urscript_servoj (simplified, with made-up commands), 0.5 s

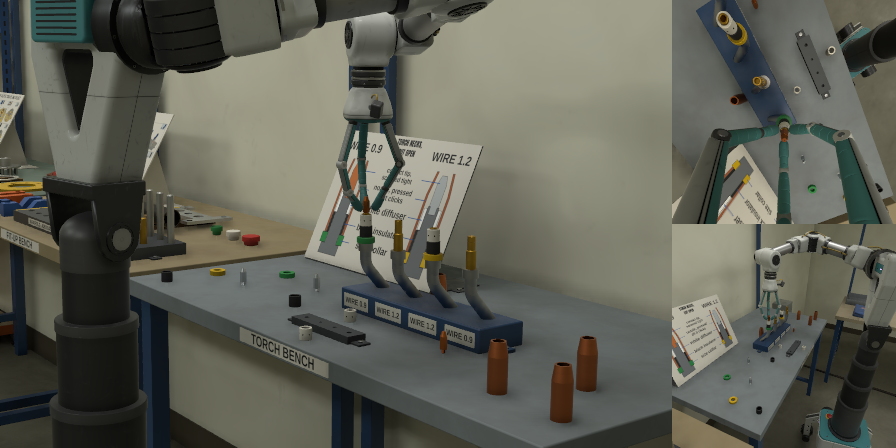R joints 104 31 -111 92 -79 75 125, 520 -62 194, 0 0 -100, -40 92 0, 18, tips 0 -15 199, 13 8 200, -13 8 199. Torso joints 428. Base. Camera -884 -1366 482, 70 69 -17, 70 -71 1
servoj([1.8215, 0.5323, -1.9458, 1.6112, -1.3706, 1.3157, 2.1770])
rq_move(229)
set_thumb([0.000, -0.015, 0.199])
set_index([0.013, 0.008, 0.200])
set_middle([-0.013, 0.008, 0.199])
set_torso([0.428])
set_base([0.000, 0.000, 0.0000])

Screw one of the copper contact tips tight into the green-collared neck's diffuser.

servoj([1.7753, 0.5416, -1.8783, 1.6090, -1.4160, 1.3637, 0.8969])
set_index([0.013, 0.007, 0.200])
